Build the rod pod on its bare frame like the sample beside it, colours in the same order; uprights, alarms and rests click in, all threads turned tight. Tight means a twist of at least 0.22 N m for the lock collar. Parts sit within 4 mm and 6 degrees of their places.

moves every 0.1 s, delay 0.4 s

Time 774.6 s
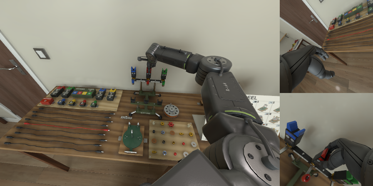C543 R517600414498600500506500600023t513521604i520557605m505556605r491536547l482535543e568552333 L364609261500600499563499423044t512489605i520433605m506432605r492466555l482467550e387557168 E470543

Rt500499500i500501500m500501500
R501499499t500499500i499502500m500501500
R501492499500501500500t500498500i500502500m500502500
R501483499t500498500i500502500m500503500
R501471499t500495500i500506500m500506500r500499501l500500501
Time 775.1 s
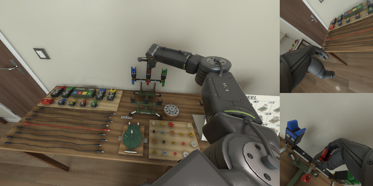C543 R517600414498600501506499600024t513520604i520557605m505557605r491536547l482535543e568552334 L364609261500600499563499423044t512489605i520433605m506432605r492466555l482467550e387557169 E470543

R501465498t500494500i500507500m500507500r500500503e498486500
R501472499r500498505l500498504e497486500
R501484499t500498500r500499503l500499503e497491500
Rr500498503l501499504e497497501
Rr500499503l501499503
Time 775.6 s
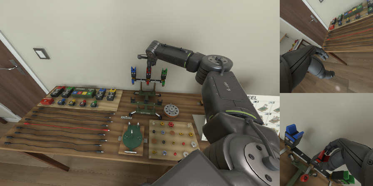C543 R517595414498600501507500600034t513516604i520562605m505562605r491536548l482535543e568551333 L364609261500600499563499423044t512489605i520433605m506432605r492466555l482467550e387557168 E470543

Rl501499503
Rr500500502
R493494497500495500500
R478485493500487500500r500500501
R463476491500480500500
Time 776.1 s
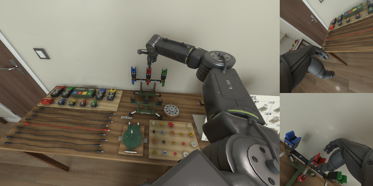C543 R517590414498600500507500600041t512512604i520566605m505566605r492533554l482533548e568547333 L364609261500600499563499423044t512489605i520433605m506432605r492466555l482467550e387557169 E470543

R454471489500475500500
R460474490501478500500
R475483493
hold
hold
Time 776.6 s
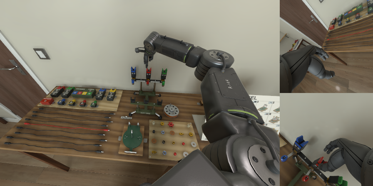C543 R510585412499600500492500600041t512512604i520566605m505566605r492533555l482532550e566547334 L364609261500600499563499423044t512489605i520433605m506432605r492466555l482467550e387557169 E470543

R501499499
hold
B500500499
B502503493
B507508481
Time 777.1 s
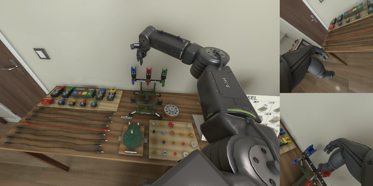C543 R502580410499600501477499597041t512512604i520566605m505566605r492533555l482532550e562545334 L364609261500600499563499423044t512489605i520433605m506432605r492466555l482467550e387557169 E470543

B512514467
B517518454
B521523442
B525526433
B527529426
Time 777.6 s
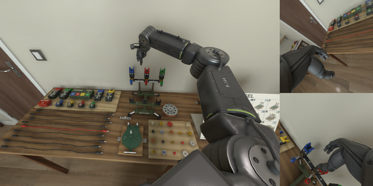C543 R501579411498600501477499597041t512512604i520566605m505566605r492533555l482532550e560545336 L364608262500600499563499423044t512489605i520433605m506432605r492466555l482467550e388557167 E470543

B528529422
B529530421
B529529423
B527528427
B524526433
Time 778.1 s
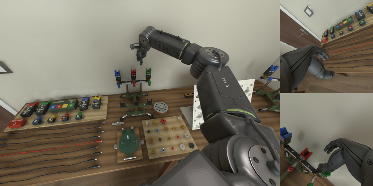C543 R501580411499600501477499597041t512512604i520566605m505566605r492533555l482532550e560545336 L364609262500600499563499423044t512489605i520433605m506432605r492466555l482467550e391557165 E470543

B520523443
B516518454
B511512467
B507507481
hold
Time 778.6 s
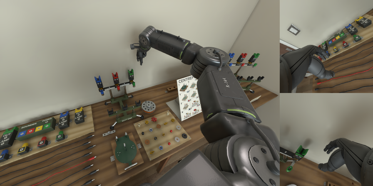C543 R502580410499600501477499597041t512512604i520566605m505566605r492533555l482532550e562545335 L364609261501600499563499422044t512489605i520433605m506432605r492466555l482467550e391557166 E470543

hold
hold
hold
hold
hold
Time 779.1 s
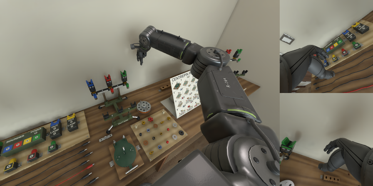C543 R502580410498600501477499597041t512512604i520566605m505566605r492533555l482533550e563545334 L364609261500600499563499422044t512489605i520433605m506432605r492466555l482467550e388557168 E470543

Lt503499500i500497500
Lt523487499i500489500m500492502r500500504l500501501
Lt541468489i501467492m499473501r499495525l500502510
Lt541450475i502459484m499455492r496464545l495485532
Lt519443464i501465481m498455484r489424529l486449532
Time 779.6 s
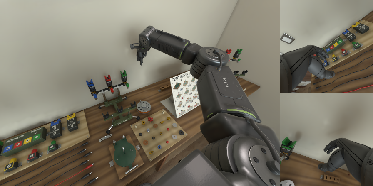C543 R501580410498600501477499597041t512512604i520566605m505566605r492533555l482533550e562545334 L364609261500600499563499423044t513489605i520433605m506432605r492466555l482467550e388557169 E470543

Lt494453467r494421502l482433511
Lt487472480i500492493r500452486l486448491
Lt495491492m500494494l496479489
Lt499504503i495514512m499512507r501500499l500494494
Lt495518511i492542522m499551514r502533513l502512507
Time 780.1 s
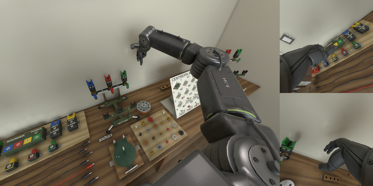C543 R501580410498600501477499597041t512512604i520566605m505566605r492533555l482532550e562545334 L364609261500600499563499423035t561433576i522387589m504382596r483413602l473437588e387557169 E470543

Lt485528511i493566519m501581491r505570500l509547509
Lt475535502i498558507m502569463r507573471l515564487
Lt475531495i500534499m505534460r505544457l512548468
Lt482521494i500512498r502514469l509519470
Lt492510498i500504499m500501493
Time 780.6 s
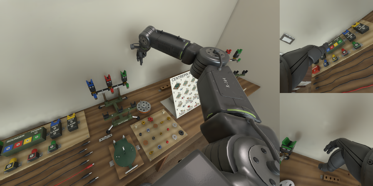C543 R501580410498600501477499597041t512512604i520566605m505566605r492533555l482532550e562545334 L364609261500600499563499423003t547426572i515410603m502411605r485405598l466409581e387557169 E470543

Lt498502499r500501495l501500495
Rt503501500i500502500 Lt498502498i501504499l500500496
Rt523513499i501513499m500508502r500501503l500500501 Lt498501498
Rt541531490i501531494m500528501r499505526l500500510
Rt541548475i502543484m499546492r495537545l494515532
